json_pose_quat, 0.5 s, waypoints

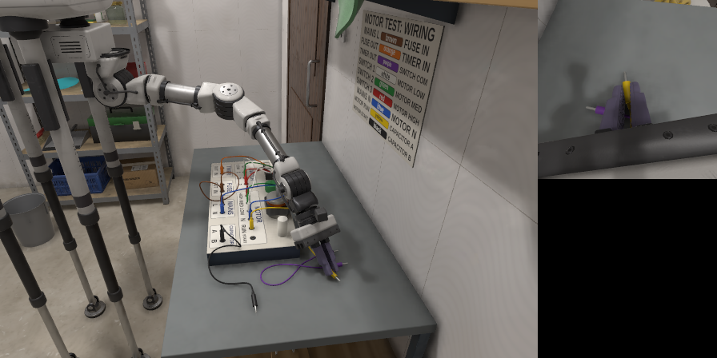R 810 -517 23, 30 -60 -74, -89 -45 1, 10. Base. Camera 595 -1120 636, 9 86 -50, 99 -11 -1
{"arm": {"position": [0.810, -0.517, 0.023], "rotation": [0.191, 0.795, -0.488, 0.306], "gripper": 0.010}, "base": [0.000, 0.000, 0.000]}

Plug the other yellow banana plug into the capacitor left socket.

{"arm": {"position": [0.796, -0.507, 0.116], "rotation": [0.223, 0.904, -0.250, 0.266], "gripper": 0.000}}
